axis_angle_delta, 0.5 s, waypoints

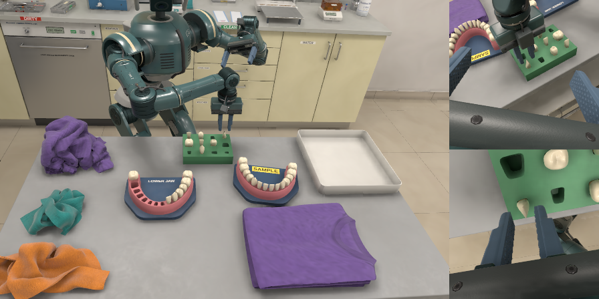R 456 -81 89, 1 1 -100, -71 -70 -1, 24. L 372 73 276, 36 -82 -44, -90 -18 -39, 110. Base. Camera 1112 -986 870, -45 64 -62, 77 63 8

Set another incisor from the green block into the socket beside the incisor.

right position: 0.2 0.1 -3.7; rotation: -0.81 0.07 -0.58 0.9
left position: 0.0 0.0 0.0
base: 0.0 0.0 0.0
